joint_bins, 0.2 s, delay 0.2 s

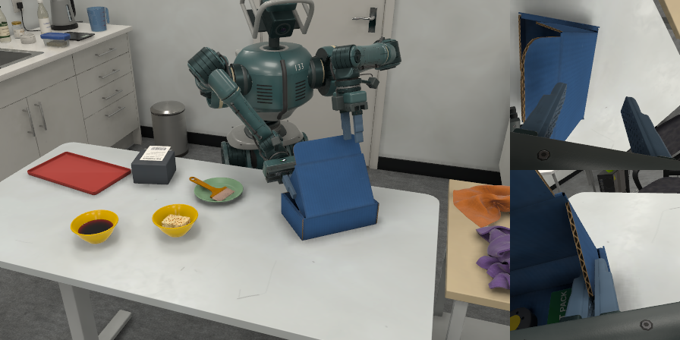R joints 120 14 -147 115 -165 65 142, 572 -103 106, 94 6 -34, 6 -100 -2, 2. L joints 114 10 -96 62 -83 92 142, 584 52 262, 28 4 -96, 96 1 28, 60. Torso joints 322. Base. Camera 1720 -516 811, -86 22 -46, 26 97 -2

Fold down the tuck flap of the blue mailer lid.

128 129 128 128 127 128 128 0 125 134 128 146 129 126 141 140 128 128 128 128
